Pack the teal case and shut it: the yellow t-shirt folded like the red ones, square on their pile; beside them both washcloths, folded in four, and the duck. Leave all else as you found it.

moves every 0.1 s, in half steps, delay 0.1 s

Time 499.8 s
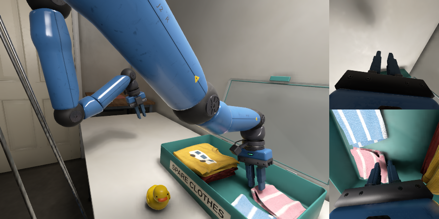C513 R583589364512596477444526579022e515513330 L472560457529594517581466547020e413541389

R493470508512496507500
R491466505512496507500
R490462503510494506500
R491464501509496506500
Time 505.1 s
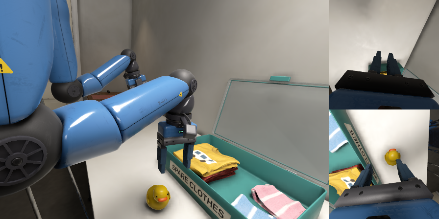C513 R508565347500600500408500460068e460519285 L471537457529594517581466547020e413519389

R479520494500488500500
R485518494499490502500
R489514496499494502500
R493508497500496500500
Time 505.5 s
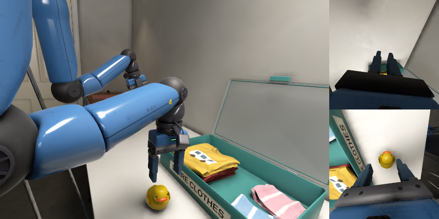C513 R503569345500600500413500452068e457518281 L471537457529594517581466547020e413519389

hold
R500500500
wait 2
R500500500500502500500
R498504499500504500500
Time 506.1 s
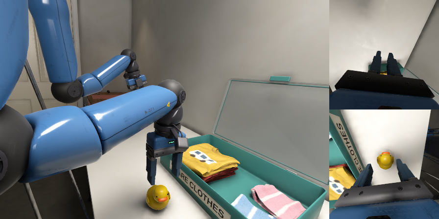C513 R503571345500600500413500450068e457518280 L471537457529594517581466547020e413519389

R496510499500508500500
R496514499500510500500
R496518500500512500500
R496522500500514500500
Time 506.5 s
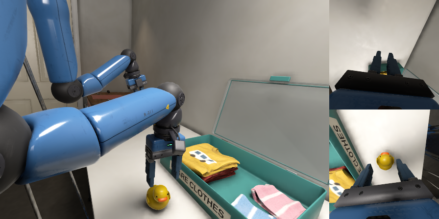C513 R502573345500600500411500455068e456518279 L471537457529594517581466547020e413519389

R498526499500512500500
R498528499500510500500
R497530501500508500500
R497534501500506500500
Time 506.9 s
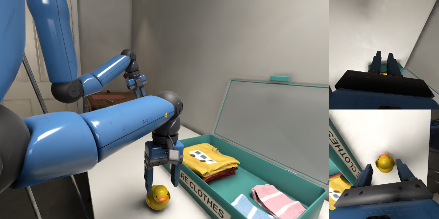C513 R501578345500600500407500463068e456518279 L471537457529594517581466547020e413519389

R500532500
R500526500502502501500
R500516500
R498506499500502500500
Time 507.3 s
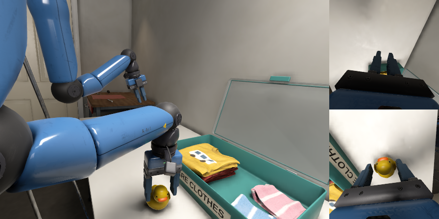C513 R501585345499600500406500466068e456518279 L471537457529594517581466547020e413519389

hold
R500500500
R500500500500500500497
hold
hold
